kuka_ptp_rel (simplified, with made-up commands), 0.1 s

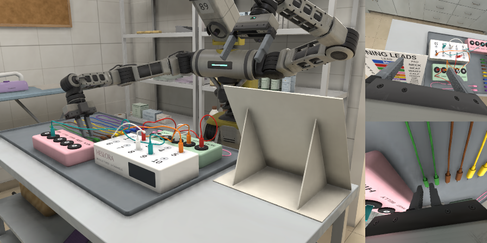R joints 75 42 -68 49 -80 85 104, 582 -306 42, 7 45 -89, -99 16 0, 17. L joints 123 62 -87 99 -85 84 25, 503 283 339, 60 -16 -79, -26 -97 0, 110. Torso joints 372. Base. Camera 1294 659 388, -78 -57 -26, -58 81 -2

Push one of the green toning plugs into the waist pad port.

R: PTP_REL {A1 -0.51, A2 -0.12, A3 0.01, A4 -0.32, A5 0.04, A6 -0.52, A7 -0.46}
L: PTP_REL {A1 0.01, A2 -0.07, A3 0.00, A4 -0.01, A5 -0.02, A6 0.02, A7 0.05}
